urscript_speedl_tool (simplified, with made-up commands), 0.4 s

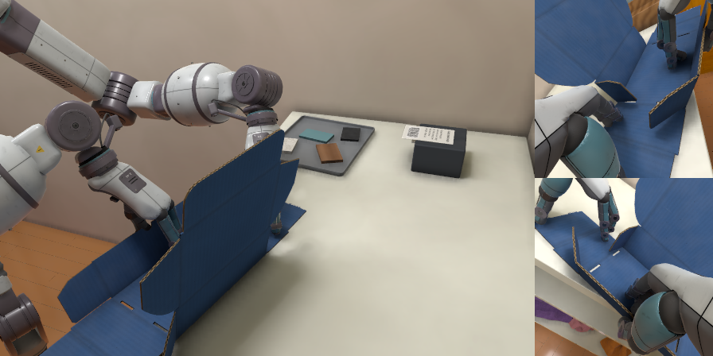R -249 535 645, -14 99 6, 91 15 -37, 35, tips 25 65 145, 30 131 153, 7 110 156. L -38 550 763, 1 100 -2, -15 2 99, 119, tips 23 12 152, 30 -130 154, 5 -133 154. Base. Camera 1370, -3 53 85, 100 5 0

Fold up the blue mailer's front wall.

right: speedl(in_tool([0.000, 0.000, 0.000, 0.00, 0.00, 0.00]), a=5)
right: rq_move(183)
right: set_thumb([0.000, 0.000, 0.000])
right: set_index([0.000, 0.000, 0.000])
right: set_middle([0.000, 0.000, 0.000])
left: speedl(in_tool([0.031, 0.115, 0.000, 0.01, -0.01, -0.36]), a=5)
left: rq_move(0)
left: set_thumb([-0.002, 0.003, -0.001])
left: set_index([0.000, 0.000, 0.000])
left: set_middle([0.000, 0.006, 0.001])
set_base([0.000, 0.000, 0.000])
